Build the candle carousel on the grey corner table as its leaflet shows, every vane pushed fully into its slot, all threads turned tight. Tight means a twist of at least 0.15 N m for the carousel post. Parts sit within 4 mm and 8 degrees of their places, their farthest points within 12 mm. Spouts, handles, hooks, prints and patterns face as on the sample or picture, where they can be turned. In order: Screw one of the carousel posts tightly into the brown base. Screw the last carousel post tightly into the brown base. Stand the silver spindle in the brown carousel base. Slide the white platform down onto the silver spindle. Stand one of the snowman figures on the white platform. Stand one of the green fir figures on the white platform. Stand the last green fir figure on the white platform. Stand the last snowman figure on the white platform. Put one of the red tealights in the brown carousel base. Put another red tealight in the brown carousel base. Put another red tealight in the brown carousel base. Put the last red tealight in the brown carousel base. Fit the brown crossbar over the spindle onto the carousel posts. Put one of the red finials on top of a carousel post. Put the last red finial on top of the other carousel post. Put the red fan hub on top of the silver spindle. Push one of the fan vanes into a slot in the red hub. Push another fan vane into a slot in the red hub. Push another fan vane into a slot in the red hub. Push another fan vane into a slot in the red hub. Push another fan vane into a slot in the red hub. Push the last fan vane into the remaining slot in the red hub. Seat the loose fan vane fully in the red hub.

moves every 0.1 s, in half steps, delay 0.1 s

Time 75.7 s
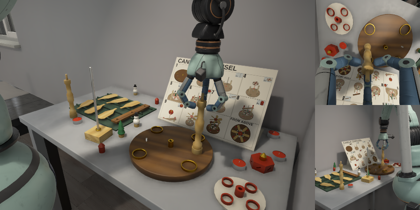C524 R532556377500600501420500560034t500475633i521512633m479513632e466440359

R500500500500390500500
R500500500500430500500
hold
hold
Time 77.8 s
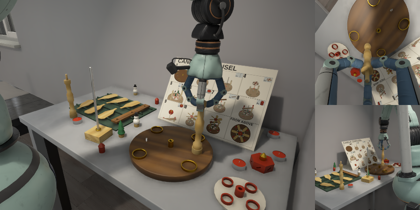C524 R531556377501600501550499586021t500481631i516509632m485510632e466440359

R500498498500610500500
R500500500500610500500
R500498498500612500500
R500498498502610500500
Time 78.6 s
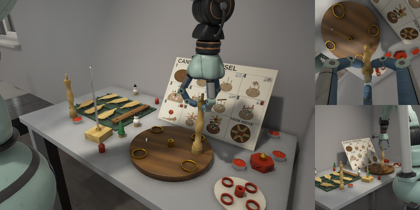C524 R532556377500600500582500443021t500481631i516508632m485510632e466440359

R500500498500610500500
R498500500500612500500
R498500500500612500500
R500500500500608500500
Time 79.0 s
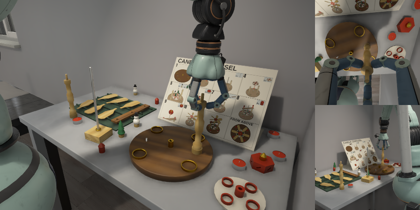C524 R532556377500600501513500401021t500481631i516508632m484510632e466440359

R500498500500610500500
R500498500500610500500
R500500500500608500500
R500500500500602500500
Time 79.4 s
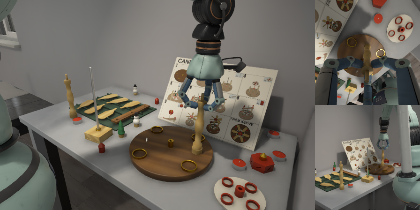C524 R532556377500600501436501423021t500481632i516508632m484510632e466440359

R500498500500564500500
R500498500500524500500
Ri493498497m506497497
Rt500503499i494499498m505498498
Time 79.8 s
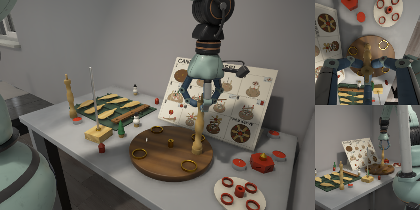C524 R531556377500600501411501454021t500481632i515508632m484510632e466440359

hold
R500500500i494499497m505497497
Rt500501499i497499498m503498498
Rt500500499i500499500m500499500
R500500500500472500500t500498500i502501500m498501500
R500500500500426500500t500496500i504502500m497502500
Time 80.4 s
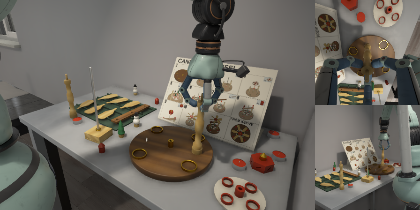C524 R532556377500600501416501446023t500480632i516509633m483510633e466440359

R500500500500394500500t500495500i504502500m496503500
R500500500500384500500t500497500i504502500
R500500500500382498500
R500500500500382498500m499500500
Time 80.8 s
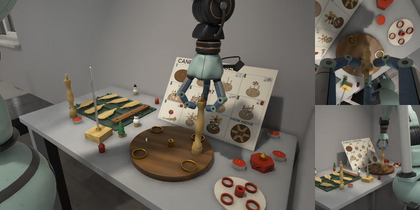C524 R532556377501600501483501401032t500476632i521512633m479513633e466440359

R500500500498382500500i501501500
R500500500498382500500t500499501
R500500500500380500500
R500500500500382500500
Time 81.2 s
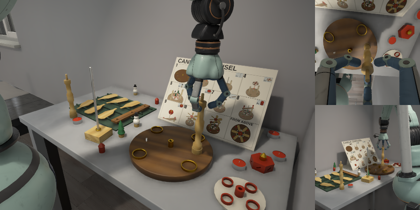C524 R531556377501600500566500425034t500475633i522512633m479513633e466440359

R500500500500380500500
R500500500500382500500
R502500500500382500500
R502500500500382500500
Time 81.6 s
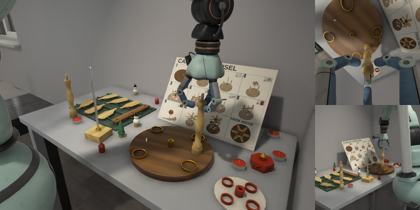C524 R532556377501600501600499504034t500475633i522512633m479513633e466440359

R500500500498380500500
R498500500498382500500
R500500500500380500500
R500500500500382500500
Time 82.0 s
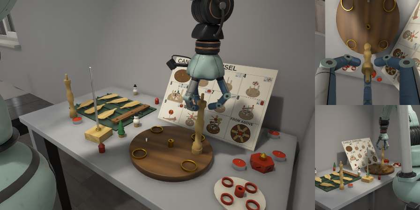C524 R532556377501600501559499581034t500475633i522512633m479513633e466440359

R500500500498382500500
R500500500498382500500
R500500500500380500500
R500500500500382500500
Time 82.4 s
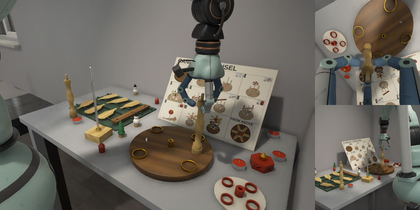C524 R532556377501600501474500597034t500475633i522512633m479513633e466440359

R500500500500382500500
R500500500500380500500
R500500500500382500500
R500500500498382500500
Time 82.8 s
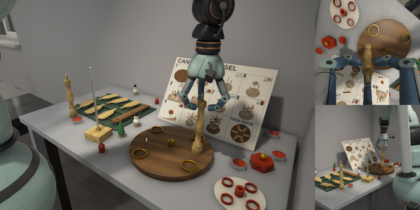C524 R532556377500600501409500541034t500475633i522512633m479513633e466440359

R500500500498408500500
R500500500500454500500
hold
hold
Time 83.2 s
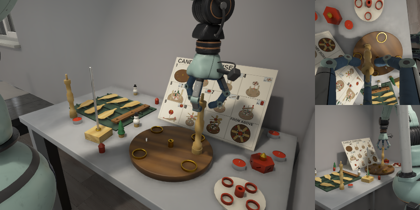C524 R532556377500600500400500500034t500475633i522512633m479513633e466440359

Rt500505500i495497500m505497500
hold
Rt500505500
R500500500500506500500t500504500i495497500m505497500
R500500500500544500500t500503500i495497500m500499500
